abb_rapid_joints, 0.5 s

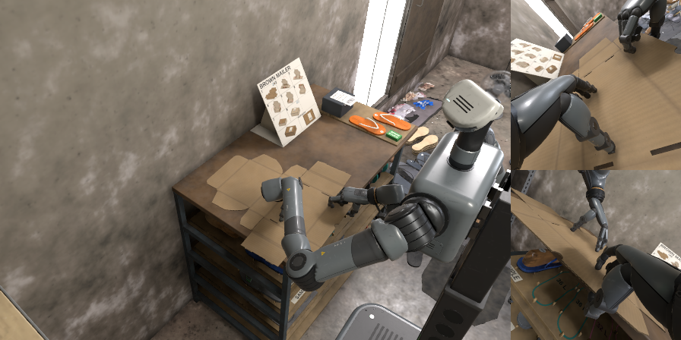R joints -33 24 -39 122 -41 -24 45, 384 -83 -4, 42 14 -90, 85 28 44, 28, tips 17 15 108, 27 77 109, 6 44 75, -13 40 66. L joints 39 42 -53 99 77 -55 -34, 534 38 17, 2 -4 -100, -15 99 -4, 96, tips 17 13 122, 29 -106 123, 6 -106 126, -18 -107 121. Torso joints 717. Base. Camera -35 1011 1249, 44 -59 -68, -80 -59 0
T_ROB_R: MoveAbsJ [-33.3,24.1,-38.5,121.9,-40.6,-24.0,44.8], vmax, fine, tool0;
T_ROB_R: g_MoveTo 28.4;
T_ROB_R: Set_thumb [17.3,15.5,108.1];
T_ROB_R: Set_index [26.7,77.0,108.7];
T_ROB_R: Set_middle [5.6,43.8,74.7];
T_ROB_R: Set_ring [-13.1,40.3,66.5];
T_ROB_L: MoveAbsJ [39.3,42.3,-52.7,99.1,76.5,-55.0,-34.0], vmax, fine, tool0;
T_ROB_L: g_MoveTo 96.0;
T_ROB_L: Set_thumb [17.0,12.8,121.8];
T_ROB_L: Set_index [29.1,-106.0,123.5];
T_ROB_L: Set_middle [5.6,-106.1,125.5];
T_ROB_L: Set_ring [-18.0,-107.0,121.0];
Set_torso [717.3];
Set_base [0.0,0.0,0.0];

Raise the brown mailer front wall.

T_ROB_R: MoveAbsJ [-5.1,28.8,-41.7,130.7,-3.7,-72.2,34.1], vmax, fine, tool0;
T_ROB_R: g_MoveTo 28.0;
T_ROB_R: Set_thumb [17.4,16.2,106.9];
T_ROB_R: Set_index [26.9,76.9,109.1];
T_ROB_R: Set_middle [5.6,43.8,74.8];
T_ROB_R: Set_ring [-13.1,40.3,66.6];
T_ROB_L: MoveAbsJ [40.1,40.6,-54.5,96.2,75.6,-55.9,-33.5], vmax, fine, tool0;
T_ROB_L: Set_thumb [17.8,10.0,122.8];
T_ROB_L: Set_middle [5.6,-112.9,125.5];
Set_base [-0.1,0.0,-0.1];
